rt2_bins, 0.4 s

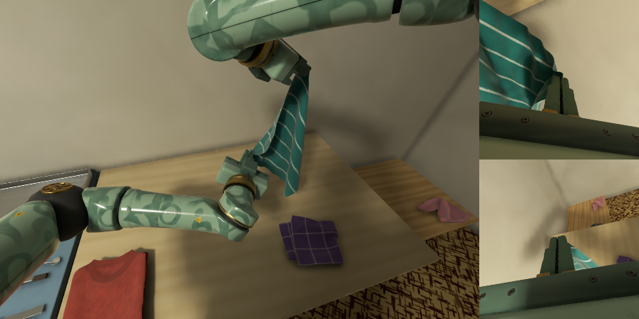R 577 -127 1262, 51 -74 -43, -86 -45 -25, 2. L 561 -22 1040, 98 -16 -13, 20 90 38, 2. Base. Head 0 42. Camera 142 0 1403, 74 0 -67, 0 -100 0

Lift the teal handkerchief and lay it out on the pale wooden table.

0 112 129 114 172 123 125 255 122 160 139 167 148 101 255 128 128 128 128 128
